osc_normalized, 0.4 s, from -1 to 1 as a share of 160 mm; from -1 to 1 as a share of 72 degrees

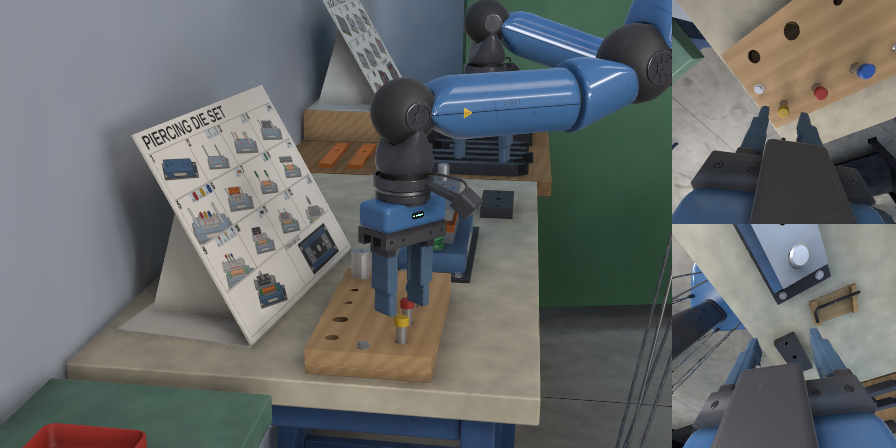R 400 -160 132, 0 0 -100, 90 -43 0, 70. L 550 439 88, 0 0 -100, -75 -67 0, 42. Base. Camera 579 1573 513, 4 -96 -28, -100 -4 -1

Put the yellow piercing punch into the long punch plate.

[0.000, 0.000, 0.000, 0.000, 0.000, 0.000, -0.49, 0.003, -0.007, -0.064, 0.000, 0.000, 0.007, 0.11, 0.000, 0.000, 0.000]
